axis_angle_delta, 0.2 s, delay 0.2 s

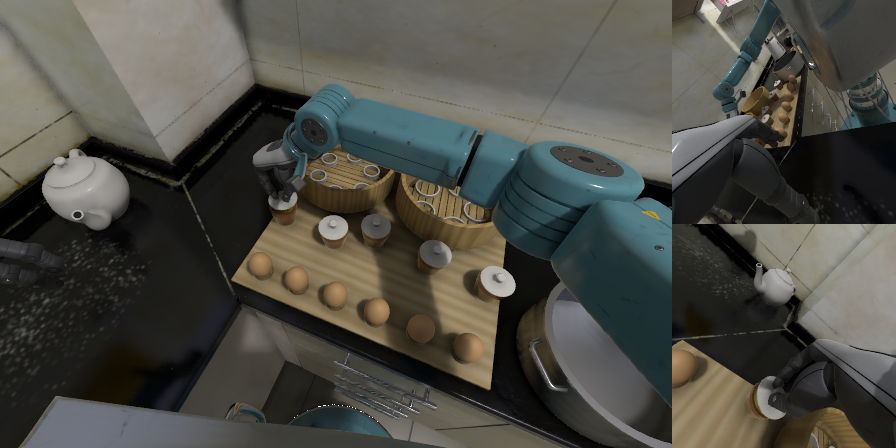R 521 159 96, -1 -1 -100, 41 91 -1, 7, tips 16 34 124, 21 56 126, 4 57 125. L 241 412 211, 1 0 -100, -37 93 0, 96, tips 15 12 123, 21 -106 124, 4 -106 125. Base. Head 6 54. Camera 148 8 534, 58 6 -81, 11 -99 0

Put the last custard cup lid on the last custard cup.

right position: 0.5 0.3 -0.7; rotation: 0.17 -0.76 -0.62 0.8; gripper: 0.0; thumb: 0.0 0.8 -0.2; index: -0.1 -0.6 -0.2; middle: 0.0 -0.3 -0.1
left position: 0.0 0.0 0.0
base: 0.0 0.0 0.0
